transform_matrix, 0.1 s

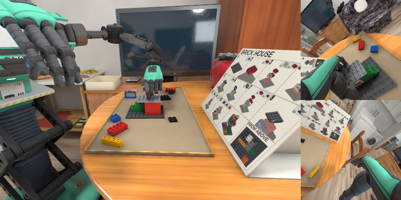R 498 -117 241, 0 0 -100, 100 -1 0, 96, tips 15 -12 123, 21 106 124, 4 107 126, -13 107 122, -28 104 102. L 516 255 77, 0 0 -100, -35 94 0, 25, tips 16 -19 106, 16 -74 107, 6 -44 69, -10 -41 61, -21 -39 55. Base. Camera 778 -288 287, -40 85 -34, 91 42 -3
right matrix: 0.006 1.000 -0.002 0.498 1.000 -0.006 0.003 -0.117 0.003 -0.002 -1.000 0.241; gripper: 0.096; thumb: 0.015 -0.012 0.123; index: 0.021 0.106 0.124; middle: 0.004 0.107 0.126; ring: -0.013 0.107 0.122; little: -0.028 0.104 0.102
left matrix: -0.937 -0.349 -0.005 0.516 -0.349 0.937 -0.004 0.255 0.006 -0.002 -1.000 0.077; gripper: 0.025; thumb: 0.016 -0.019 0.106; index: 0.016 -0.074 0.107; middle: 0.006 -0.044 0.069; ring: -0.010 -0.041 0.061; little: -0.021 -0.039 0.055
base: 0.000 0.000 0.000

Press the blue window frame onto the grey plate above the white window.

right matrix: 0.006 1.000 -0.003 0.498 1.000 -0.006 0.003 -0.117 0.003 -0.003 -1.000 0.240
left matrix: -0.937 -0.349 -0.005 0.517 -0.349 0.937 -0.004 0.255 0.006 -0.002 -1.000 0.083; gripper: 0.020; thumb: 0.016 -0.023 0.106; index: 0.016 -0.070 0.108; middle: 0.006 -0.043 0.074; ring: -0.010 -0.040 0.066; little: -0.021 -0.039 0.059
base: 0.000 0.000 -0.001
